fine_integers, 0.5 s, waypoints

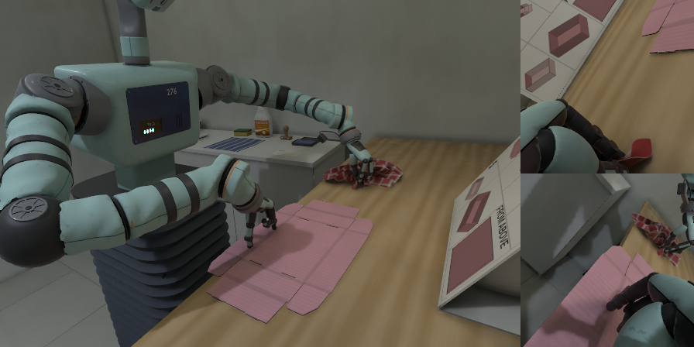R 395 -10 12, 0 2 -100, 7 100 2, 53, tips 15 -7 102, 13 81 106, 5 37 62. L 502 364 25, 0 0 -100, -91 41 0, 0, tips 12 -30 105, 17 -41 105, 2 -41 105. Base. Camera 746 -498 376, -54 77 -34, 83 55 -8
39539,-968,1174,1139,31386,376,5331,1485,-722,10183,1291,8075,10612,471,3663,6246,50167,36408,2467,17036,-26373,58,0,1174,-3007,10535,1729,-4137,10523,155,-4121,10541,0,0,0

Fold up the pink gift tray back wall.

39538,-1131,745,1196,31414,234,5026,1617,-602,10206,1392,7631,10610,471,3662,6239,50253,37077,2280,17071,-26373,24,0,1543,-5466,9461,1603,-2615,9817,396,-3389,10096,-9,28,6
